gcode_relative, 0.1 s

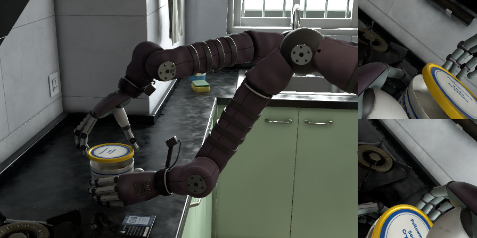R 840 79 138, 1 5 -100, 92 39 3, 112, tips 15 -23 138, 21 104 141, 4 104 140, -12 98 136, -27 99 121. L 832 91 63, 66 -68 -31, -72 -70 -1, 100, tips 15 19 139, 21 -96 141, 4 -95 141, -12 -94 137, -28 -93 121. Camera 494 1206 611, 14 -94 -32, -99 -15 -1

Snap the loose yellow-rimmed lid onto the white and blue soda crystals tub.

T1 G91 G1 X0.1 Y0.4 Z-0.5 A0.0 B0.0 C0.0 S97.3
T2 G91 G1 X0.0 Y0.1 Z0.0 A0.0 B0.0 C0.0 S84.8
